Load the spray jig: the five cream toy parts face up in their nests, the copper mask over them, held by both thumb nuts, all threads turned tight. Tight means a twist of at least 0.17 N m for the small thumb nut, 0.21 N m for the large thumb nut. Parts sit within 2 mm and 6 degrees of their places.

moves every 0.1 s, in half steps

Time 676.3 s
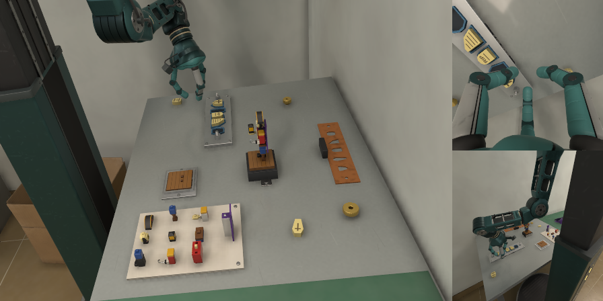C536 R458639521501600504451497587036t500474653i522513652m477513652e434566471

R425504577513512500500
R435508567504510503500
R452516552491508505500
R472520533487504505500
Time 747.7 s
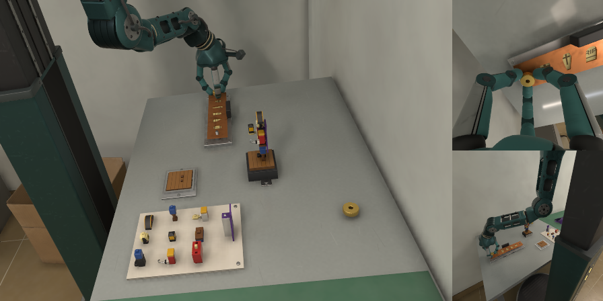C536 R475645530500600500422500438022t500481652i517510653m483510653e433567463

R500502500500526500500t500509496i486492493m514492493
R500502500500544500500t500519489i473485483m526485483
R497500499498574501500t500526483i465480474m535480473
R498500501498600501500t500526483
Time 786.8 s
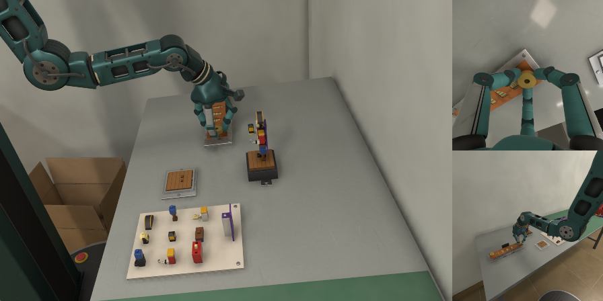C536 R475645476500600500408500462024t500479652i518510652m482510652e394581456

R500498500500492500500t500508497i491494496m509494496
R500498500500482500500t500499500i499500500m500500501
R500498500500458500500i501500500m499500500
R500500500500426500500t500498500i501501500m499501500
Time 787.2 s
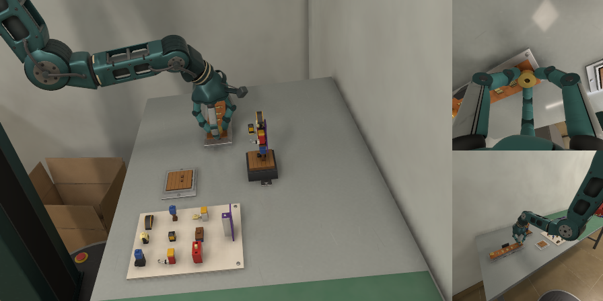C536 R475645476500600500415500448028t500477652i519511652m481511653e395581456

R500500500500404500500i501501499m498501499
R500500500500394500500t500498499i502501499m498501499
R502500499500388500500
R502500499500386500500t500499500
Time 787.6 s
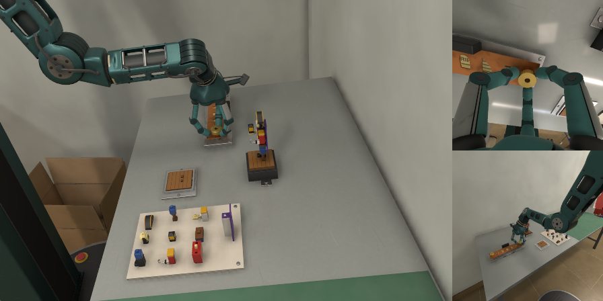C536 R475645476501600500484500401033t500475652i521512651m479512652e405578455

R502500499500388500500
R502500499500388500500m499501500
R500500500500388500500t500499501i501501501
R501498502501386502500t500499500
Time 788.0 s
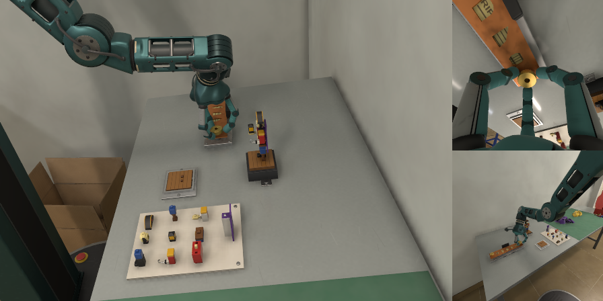C536 R475645476501600500553500415034t500475652i521512652m478513652e421570456

R501498502499386503500
R501498502498388501500m499500501
R498500501500388500500
R498500501500386500500
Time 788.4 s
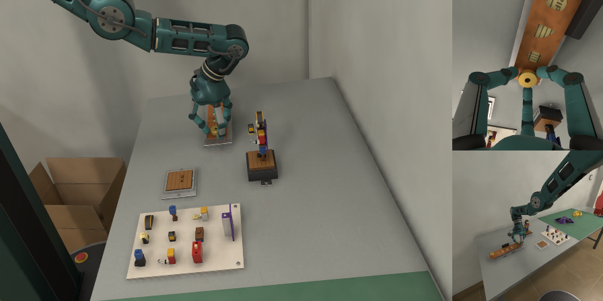C536 R475645476500600500600500493036t500474652i522513652m477513653e434560463

R498500501500386500500
R499500503500386500500
R501500502500388500500
R500500500499388498500
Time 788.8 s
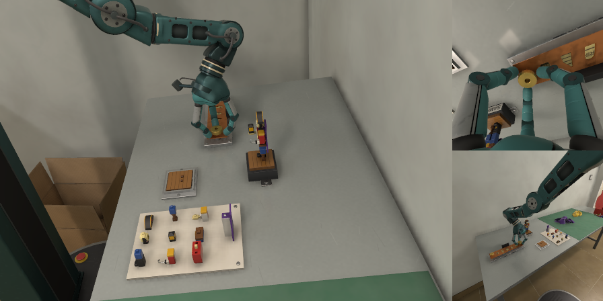C536 R476645476500600501572500569036t500474652i522513652m477513653e432560470

R497500499499386498500
R497500499497386499500
R500500500497388499500
R500500500500388500500
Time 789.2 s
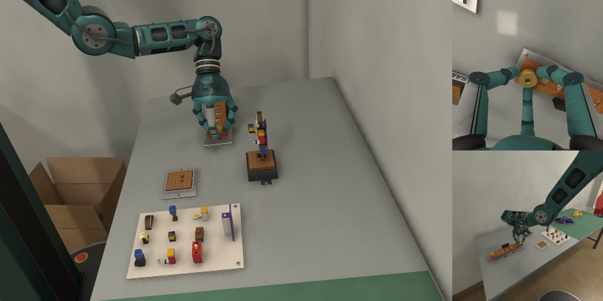C536 R476645476500600500497500600036t500474652i522513652m477513653e418570470

R497500499500386500500
R497500499500386500500
R497500499500388500500
R497500499500388500500
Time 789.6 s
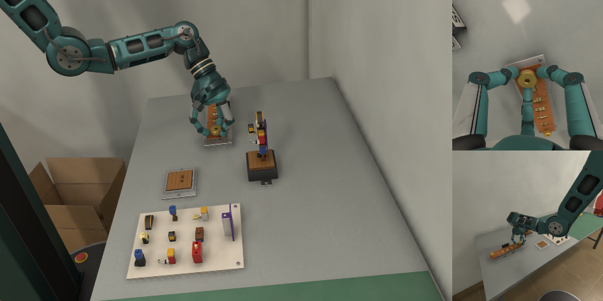C536 R475645476499600500431499572036t500474652i522513652m477513653e403578464

R499500498501394497500
R502500499501410497500
R502500499501434497500
R502500499499466498500
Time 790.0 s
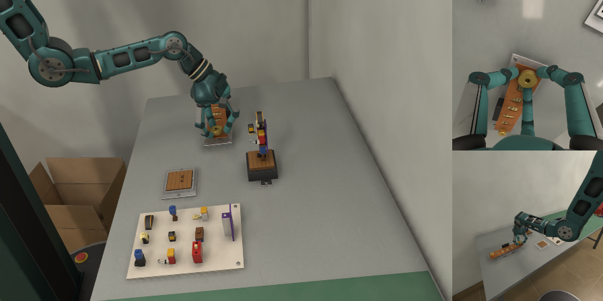C536 R475645476500600500401501512036t500474652i522513652m477513653e395580459

hold
hold
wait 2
R497502499
R497502499501500502500
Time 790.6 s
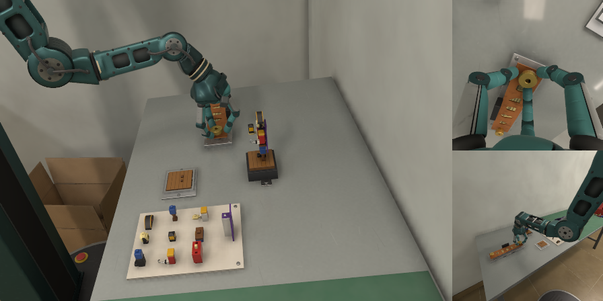C536 R476645476501600499401501510036t500474652i522513652m477513653e395581459

hold
hold
Rt500501500i499499500m502499500
Rt500505500i496498500m505497500
R500500500500502500500
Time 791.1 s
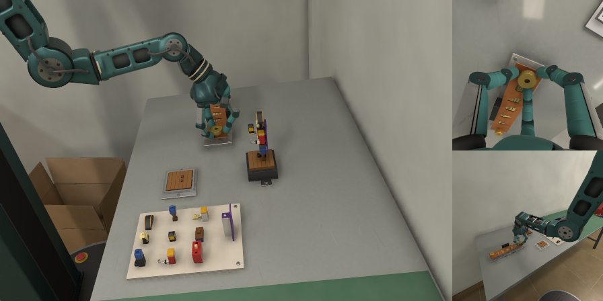C536 R475645476500600500401500510033t500475652i521512652m479512653e395580459

R500500500500506500500t500505500i496498500m505497499
R500500500500510500500t500499500i496498500m501499499
R500500500500514500500t500503499i497498499m505497498
R500500500500526500500t500510496i489494494m513492494
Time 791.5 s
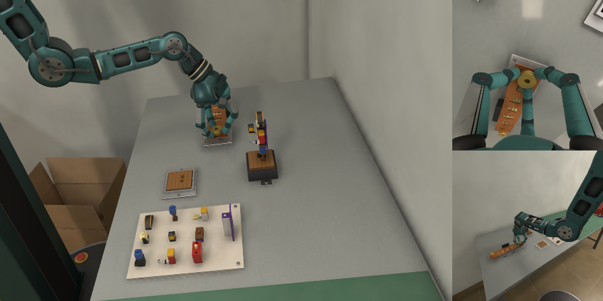C536 R475645476500600500401500516028t500477653i519511653m480511653e395580459

R500500500500544500500t500516493i482490490m520488489
R500500500500576500500i482490490
R500500500500604500500t500515493m520488489
R501500502498618501500t500516493i482490490m521487488
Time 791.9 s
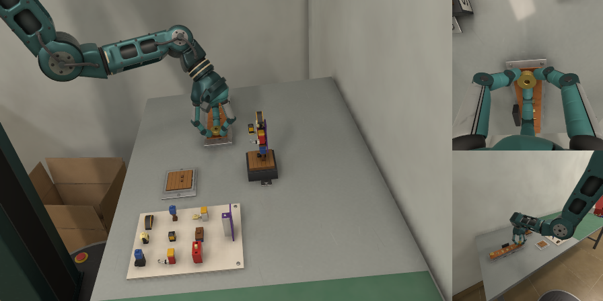C536 R475645476500600500417500555025t500479652i517510652m482511652e401579463

R501498502498620501500t500516492i481489489m523487487
R501498502500620500500
R502500499500620500500
R502498499501620502500
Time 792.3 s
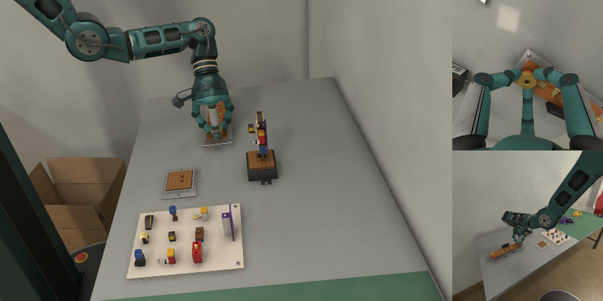C536 R475646476500600500500500600024t500480652i517510652m482511652e416571469

R502498499501620502500
R502498499501620502500
R501498497501620502500
R501498497501620502500
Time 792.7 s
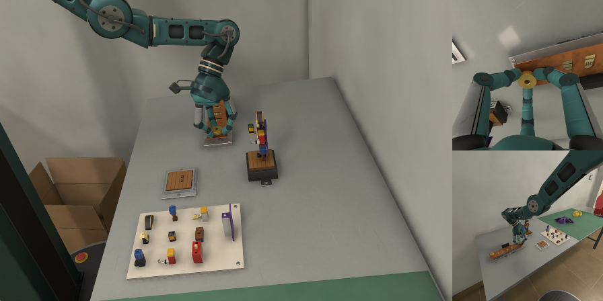C536 R475646477500600500570500572024t500480652i517510652m482511652e431561470

R501498497501622502500
R500498496502622499500
R500498496502620499500
R500498496502620499500
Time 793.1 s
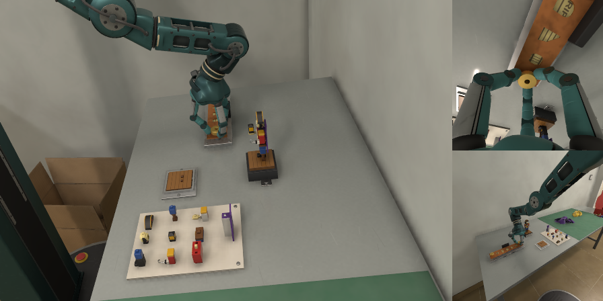C536 R475646477500600499598500482024t500480652i517510652m482510652e433560463

R500500496503622501500
R498498496502622499500
R498498496502622499500
R498498496504622498500
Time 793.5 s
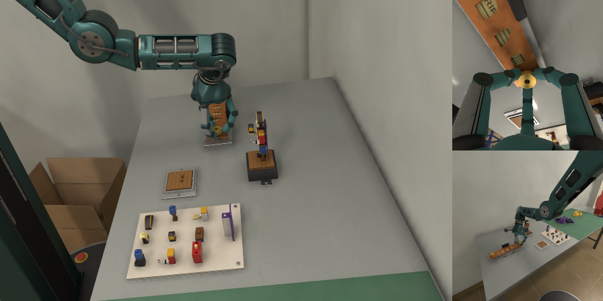C536 R476646476500600499549499413024t500479652i517510652m482510652e421570456

R496498497504622498500
R496498497501622497500
R496498497501620497500
R497498499501616497500
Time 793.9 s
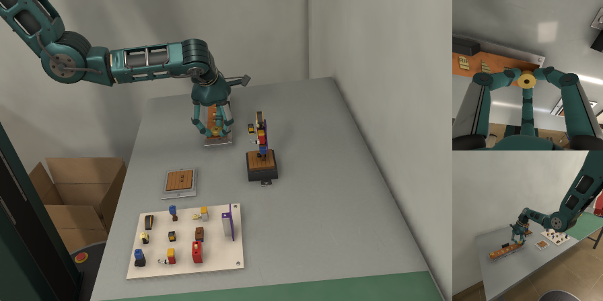C536 R476646476499600499464499407024t500479652i517510652m482510652e404578455

R497498499501612497500
R497498499501598497500
R498498501501580497500
R498498501500550496500
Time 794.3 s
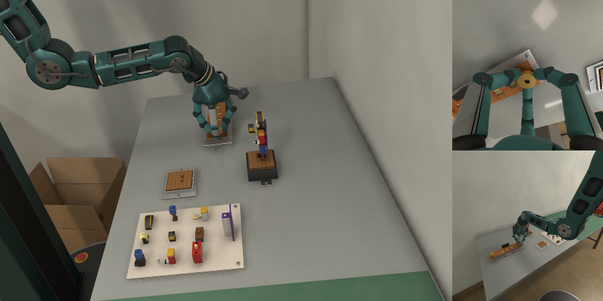C536 R475646476499600500412499453024t500479652i517510652m482510652e396580456

R498498501500522496500
hold
hold
R500498500500488500500t500514494i483491491m518488490
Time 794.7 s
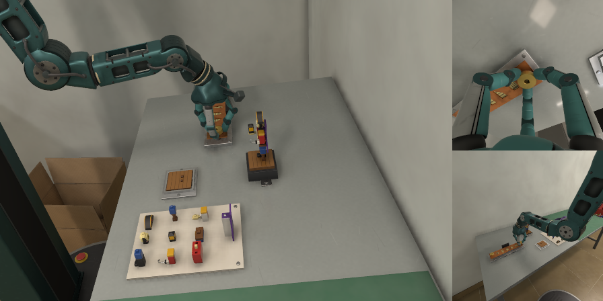C536 R475646476500600500407500462024t500479652i517510652m482510652e395581456

R498498501500472500500t500506498i493496497m508495497
R498498501500444500500t500499500i501500500m500500501
R498498501502418499500t500499500m499500500
R498500501502400499500t500499499i501501499m499501499
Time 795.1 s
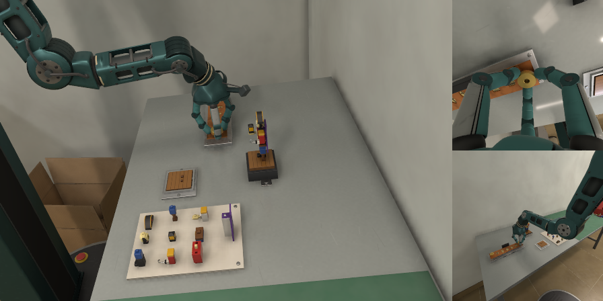C536 R475646476500600499428499430028t500476653i519511652m481511653e398580456

R500500500502392499500t500499499i501501499m498501499
R502498499500388500500t500499499i502501499m497502499
R503498501502386499500i502501500m498501500
R503500501502384499500
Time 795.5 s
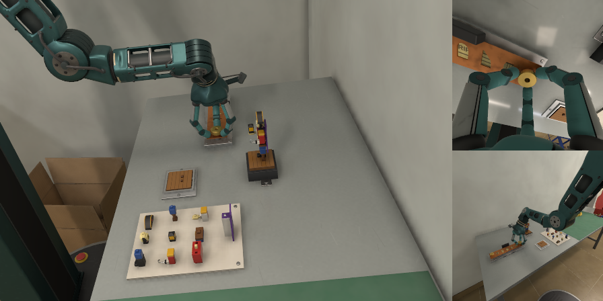C536 R475646476500600500501500400033t500475652i521512652m479512652e410576455

R502500499500384500500t500501500
R500498500500384500500t500500501m499501500
R501498502500386500500i501501500
R501498502500386500500
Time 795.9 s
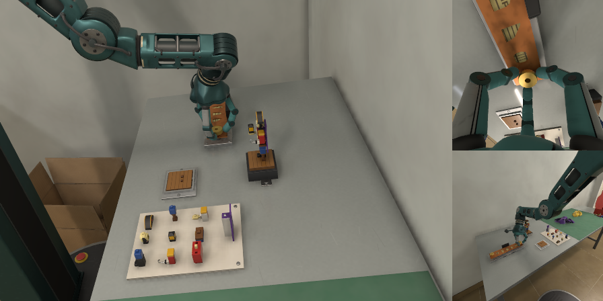C536 R475646476501600500576500435034t500475652i522512652m478513652e426567458

R501498502498386501500t500499500i501501501
R498500501498386501500
R498500501500386500500
R499500503500386500500
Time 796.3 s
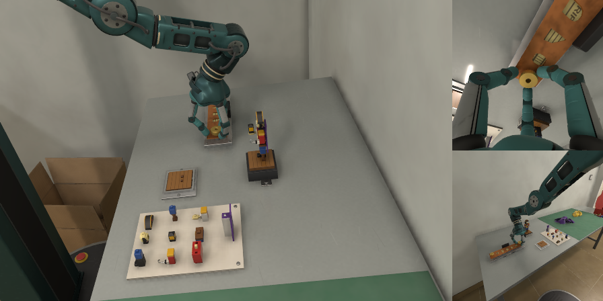C536 R475646476500600501599500514036t500474652i523513653m478513652e435558466

R501498502500384500500
R500500500500384500500
R498500501497386499500
R498500501497386499500
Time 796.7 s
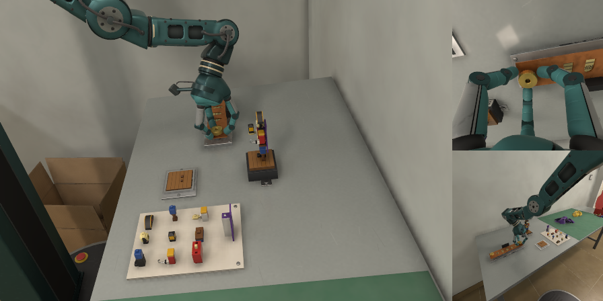C536 R475646476500600501555500583036t500474652i523513653m478513652e427564471

R498500501500386500500
R497500499500386500500
R499500498499386498500
R499500498499386498500
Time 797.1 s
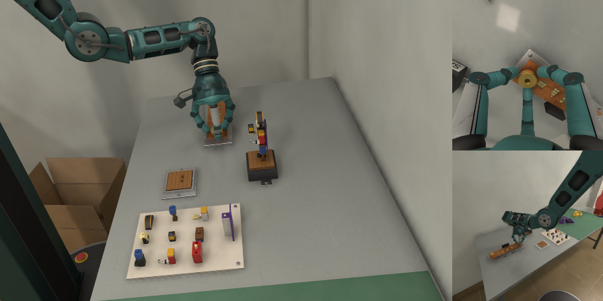C536 R475645477500600500474500597036t500474652i523513653m477513652e412573468

R497500499500386500500
R497502499500386500500
R499502498502386499500
R499500498501396497500
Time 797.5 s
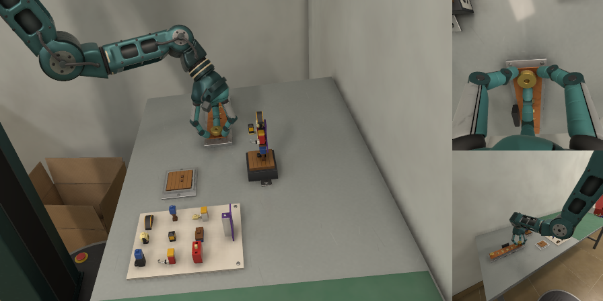C536 R475646476499600500411499545036t500474652i523513653m477513652e399579461

R502498499501414497500
R502500499499444498500
R502500499499476498500
R500502500500494500500
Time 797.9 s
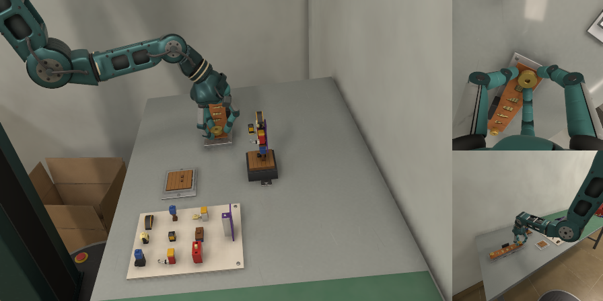C536 R475645476501600499400501503036t500474652i523513653m477513652e395581458

hold
Ri499499500
Rt500505500i495497500m504498500
hold
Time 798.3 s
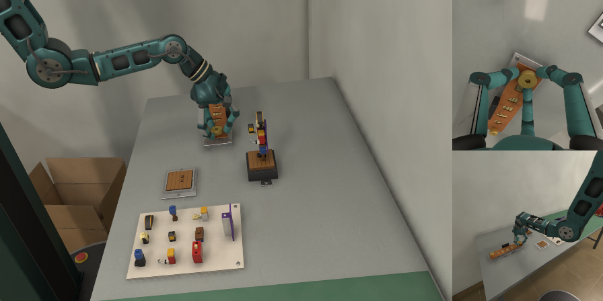C536 R475646476500600500400500503032t500476652i521512653m479512652e395581458

R498500501500502500500t500505500i495497500
R498500501500504500500t500505500i499499499m504498500
R498500501500508500500t500506498i491495496m508496497
R500500500500512500500t500517492i478487487m520488489
